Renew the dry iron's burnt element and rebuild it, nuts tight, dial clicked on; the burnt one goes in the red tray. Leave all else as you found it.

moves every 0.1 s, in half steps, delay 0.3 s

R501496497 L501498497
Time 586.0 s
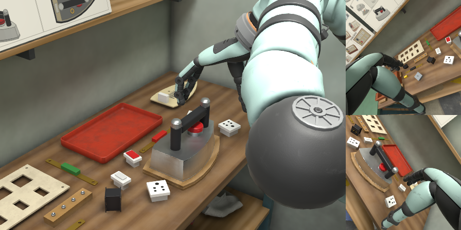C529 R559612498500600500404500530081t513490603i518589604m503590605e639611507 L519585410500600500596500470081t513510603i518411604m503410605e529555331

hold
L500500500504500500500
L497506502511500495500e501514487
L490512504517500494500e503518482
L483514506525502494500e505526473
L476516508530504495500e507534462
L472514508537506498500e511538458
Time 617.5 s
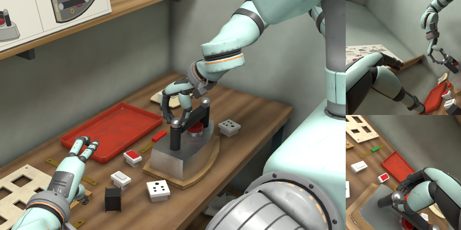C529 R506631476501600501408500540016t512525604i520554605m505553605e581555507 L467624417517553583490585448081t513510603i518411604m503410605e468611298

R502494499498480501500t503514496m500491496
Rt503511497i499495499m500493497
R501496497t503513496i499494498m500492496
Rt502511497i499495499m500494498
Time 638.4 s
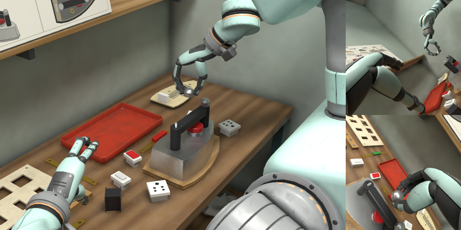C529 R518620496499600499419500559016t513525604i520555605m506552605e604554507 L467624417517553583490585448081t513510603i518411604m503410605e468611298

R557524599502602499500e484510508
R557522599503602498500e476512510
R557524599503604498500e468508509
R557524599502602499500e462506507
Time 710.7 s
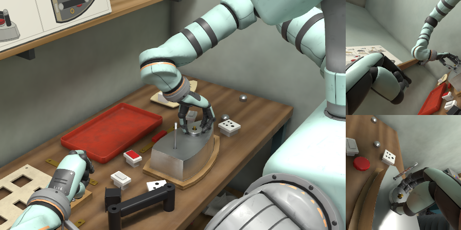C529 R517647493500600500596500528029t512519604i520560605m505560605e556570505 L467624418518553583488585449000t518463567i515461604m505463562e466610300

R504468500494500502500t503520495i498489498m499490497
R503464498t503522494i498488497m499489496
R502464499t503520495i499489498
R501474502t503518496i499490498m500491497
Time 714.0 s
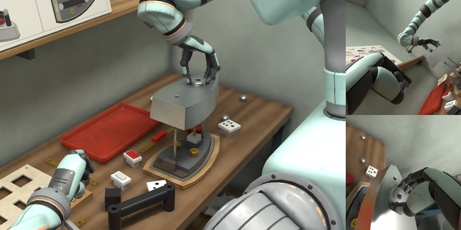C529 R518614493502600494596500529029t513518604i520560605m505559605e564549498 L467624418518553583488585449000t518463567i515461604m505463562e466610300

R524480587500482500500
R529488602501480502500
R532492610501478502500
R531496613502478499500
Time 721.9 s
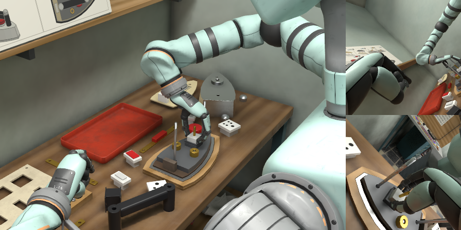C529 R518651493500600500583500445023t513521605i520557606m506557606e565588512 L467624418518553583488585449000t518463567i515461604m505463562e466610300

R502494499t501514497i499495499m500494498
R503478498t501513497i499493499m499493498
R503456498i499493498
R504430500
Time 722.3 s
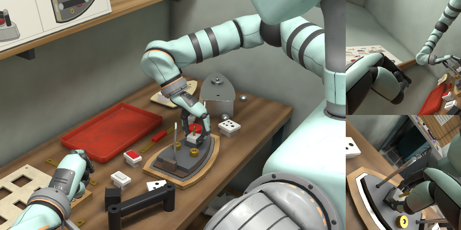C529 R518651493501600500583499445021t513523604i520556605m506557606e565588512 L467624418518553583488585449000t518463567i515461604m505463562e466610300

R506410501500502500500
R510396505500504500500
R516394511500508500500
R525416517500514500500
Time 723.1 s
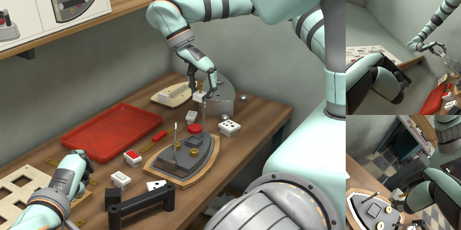C529 R522620496499600500578501438021t513522605i520556605m505556606e575570512 L467624418518553583488585449000t518463567i515461604m505463562e466610300

R588516568500548500500
R588514565499548498500
R581516560501546497500
R564522549502538499500
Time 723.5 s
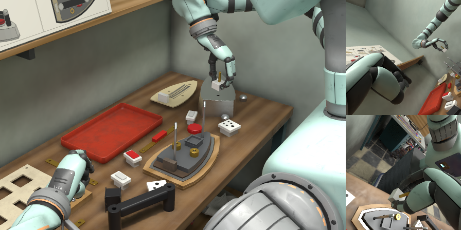C529 R536621508499600500557500418021t513522605i520556605m505556606e595572515 L467624419518553583488585449000t518463567i515461604m505463562e466610300

R547534537502528499500
R532562525502518499500
R522588517500512500500
R515602509500508500500
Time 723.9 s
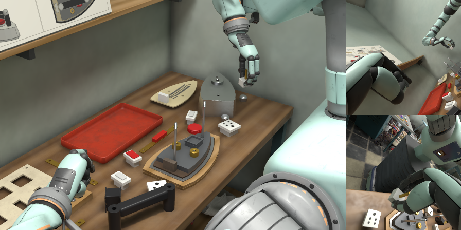C529 R552626521500600499528499404021t513522605i520556605m505556606e609574513 L468624419518553583488585449000t518463567i515461604m505463562e466610300

R510602505
R506586501
R502564499
R501544497
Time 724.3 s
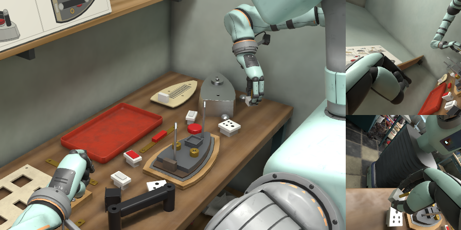C529 R557647524501600499519499402021t513522605i520556605m505556606e609581515 L467624419518553583488585449000t518463567i515461604m505463562e466610300

R501528497501502502500
R501514497
hold
hold
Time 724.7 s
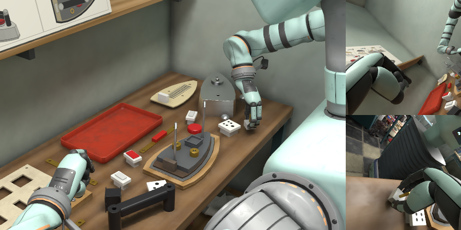C529 R557661525501600499519499402021t513522605i520556605m505556606e607586516 L467624419518553583488585449000t518463567i515461604m505463562e466610300

hold
Rt500506499i500497500m500497499
Rt500499500i500499500m500499500
Ri500501500m500501500
Rt500499500i500502500m500502500
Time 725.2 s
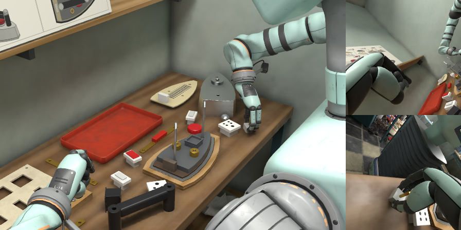C529 R557661524500600499519500402022t513522605i520556605m505556605e607586516 L467624418518553583488585449000t518463567i515461604m505463562e466610300

Rt500498500i500503500m500503500
Rt500497500i500503500m500503500
Rt500493500i500507500m500507500
Ri500505500
Rt500496500i500504500
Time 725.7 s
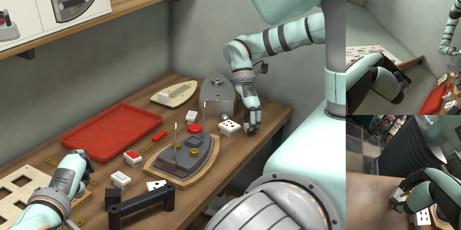C529 R557662525500600499519499402027t513519605i520559605m505559606e606586516 L467624419518553583488585449000t518463567i515461604m505463562e466610300

hold
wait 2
R502486499
R502466499
R501442497
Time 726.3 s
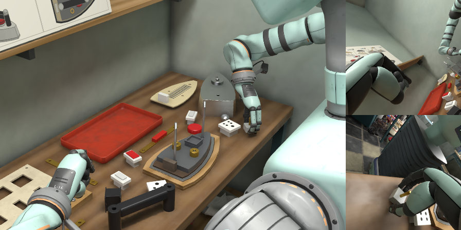C529 R557662525500600499519499402038t513514605i520564605m505565606e607586516 L467624419518553583488585449000t518463567i515461604m505463562e466610300

R500416496
R497398492
R491390486499498498500e506464491
R480392475e494466494
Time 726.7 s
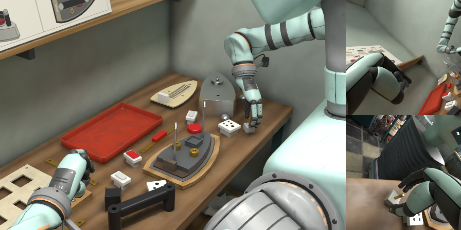C529 R557653525500600500519500402038t513514605i520564605m505565606e609581515 L467624419518553583488585449000t518463567i515461604m505463562e466610300

R464400459500498500500
R449422442500496500500
R435452427
R427474418497496499500
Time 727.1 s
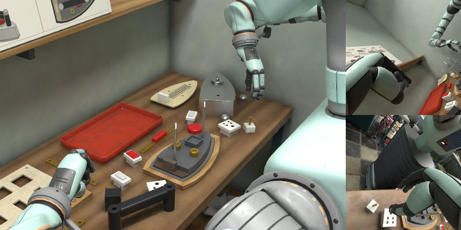C529 R554630521500600500520500402038t513514605i520564605m505565606e610574513 L468624419518553583488585449000t518463567i515461604m505463562e466610300

R425488415498496501500
R424498413498496501500
R424506413498496501500
R431528421499496503500e424520503
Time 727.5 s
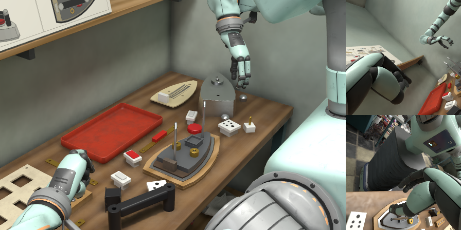C529 R539621505500600500523500403038t513514605i520564605m505565606e600574515 L467624419518553583488585449000t518463567i515461604m505463562e466610300

R441558433e432528500
R456580449498498501500
R475592468
R489586483499500503500
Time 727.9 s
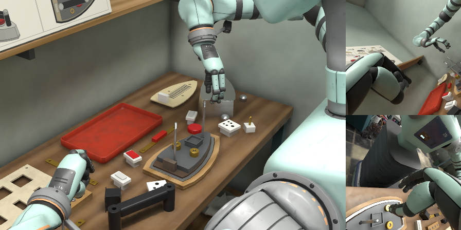C529 R523625488500600500526500403038t513514605i520564605m505565606e584579516 L467624418518553583488585449000t518463567i515461604m505463562e466610300

R496566493
R501540497
hold
R502502499
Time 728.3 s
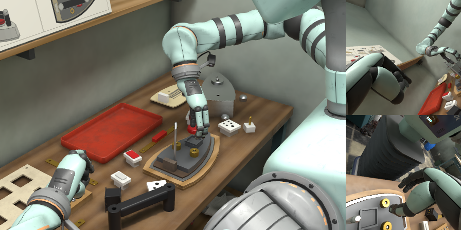C529 R518644482500600500527500404038t513514605i520564605m505565606e578587516 L467624419518553583488585449000t518463567i515461604m505463562e466610300

R502498499
hold
R502500499t500507500i500495500m500494500
R502508499
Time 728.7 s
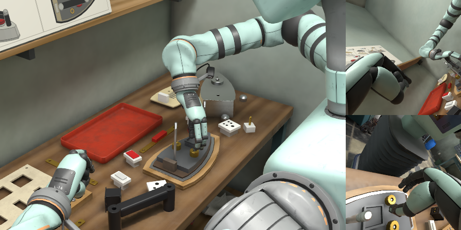C529 R517648482500600500526500404038t513514605i520564605m505565606e578589516 L467624418518553583488585449000t518463567i515461604m505463562e466610300

R502514499i500495500
R502516499t500503499i500499499
R502516499t500507499i500497500m500497499
R502518499t500502500i500499500m500499500
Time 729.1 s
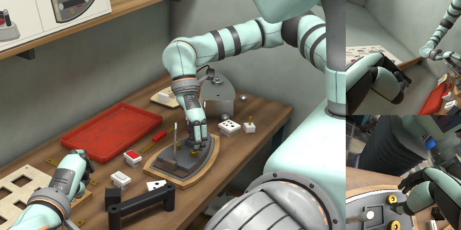C529 R517650482500600500526500404027t513520605i520560605m505560606e578590516 L467624418518553583488585449000t518463567i515461604m505463562e466610300

R502516499t500505499i500497500m500497499
Rt500498500i500499500m500499500
Rt500498500
hold
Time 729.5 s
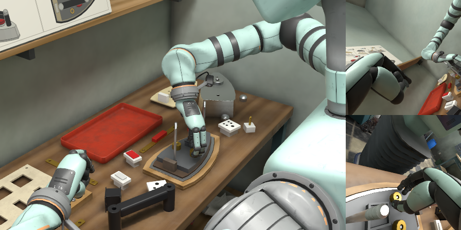C529 R517654482500600500527500404022t513523604i520558605m505558605e577592516 L467624418518553583488585449000t518463567i515461604m505463562e466610300

hold
R502496499500498500500t500504500i500495500m500495500
R502496499500496500500
R502496499500492500500i500495500
R502496499500486500500t500501500i500500499m501500500
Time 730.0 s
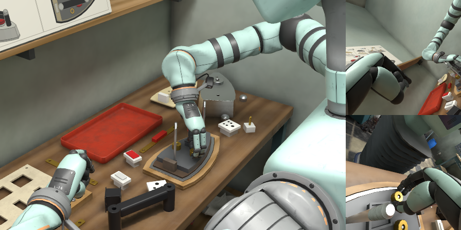C529 R517654482500600500527500404022t512522604i520557605m505556605e577592516 L467624418518553583488585449000t518463567i515461604m505463562e466610300

R502496499500472500500t501507498i500498499m500498499
R502496499500456500500t501513496i499495498m500496498
R502498496500426500500t502516495i499493498m500493497
R502498496503400501500t501516495i499492498
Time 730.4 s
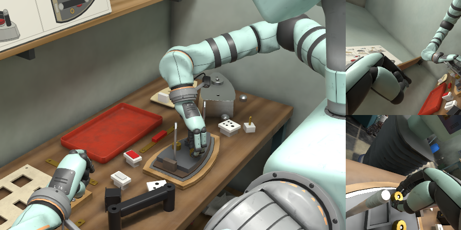C529 R517654482500600500539500408017t513524605i520554605m505553605e574591515 L467624419518553583488585449000t518463567i515461604m505463562e466610300

R502496496503390501500t501517494
R502496499502388499500i499491497m499493497
R502496499502386499500t500517494
R502496499500386500500
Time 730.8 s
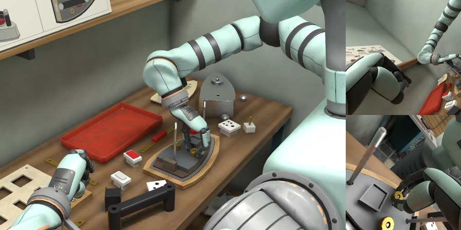C529 R517654481499600500588501453014t514526604i520553605m506551604e560585510 L467624419518553583488585449000t518463567i515461604m505463562e466610300

R503496498500386500500
R503498498503384501500
R503496498503386501500
R503496501503386501500
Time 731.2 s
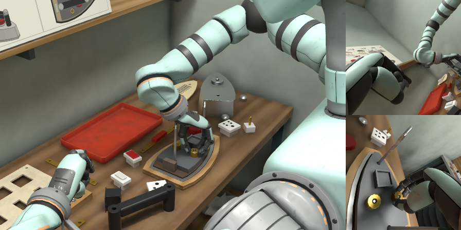C529 R517654482499600499594501535013t513526604i521552605m504552605e551575503 L467624418518553583488585449000t518463567i515461604m505463562e466610300

R503496501502386499500
R503496501500386500500
R503498501500388500500
R503496501500390500500t502517494i498493498
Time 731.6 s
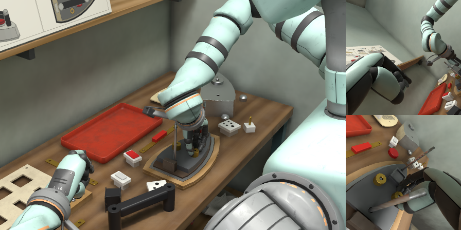C529 R517654481500600500533500594013t513527604i521552605m504552605e551565499 L467624418518553583488585449000t518463567i515461604m505463562e466610300

R500496500498388501500
R500498500498388501500t500515495m501495498
R501498497497388499500t501517494i498492497m501493497e632542563
R501498497497388499500e652574565
